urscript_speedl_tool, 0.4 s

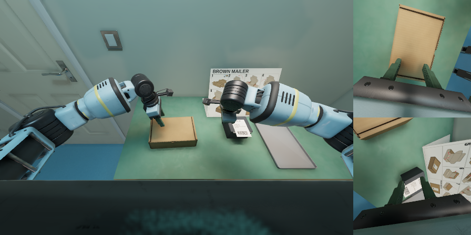R 226 433 372, 22 91 36, 6 -38 92, 41. L -72 464 382, 26 96 3, 6 1 -100, 57. Base. Head 0 50. Camera 619, 0 76 65, 100 0 0

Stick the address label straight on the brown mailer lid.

speedl(in_tool([-0.183, -0.124, 0.030, -0.70, 0.29, -0.01]), a=5) # right
rq_move(159) # right
speedl(in_tool([-0.031, -0.027, 0.014, -0.01, 0.10, 0.00]), a=5) # left
rq_move(148) # left
set_base([0.000, 0.000, 0.000])
set_head([0.00, 0.00])
